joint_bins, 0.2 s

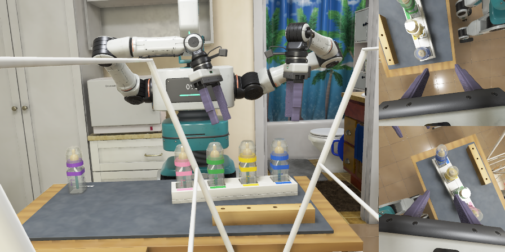R joints 121 11 -90 101 -70 72 31, 378 97 1093, 18 30 -94, 87 -50 0, 73. L joints 145 66 -122 109 119 -99 130, 377 326 1094, 1 -7 -100, -100 0 -1, 78. Torso joints 344. Base. Camera 1523 56 1285, -98 -5 -18, -5 100 -5

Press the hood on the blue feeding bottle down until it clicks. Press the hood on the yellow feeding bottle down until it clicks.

131 137 131 143 130 129 135 180 134 133 129 137 123 118 132 179 128 128 128 128
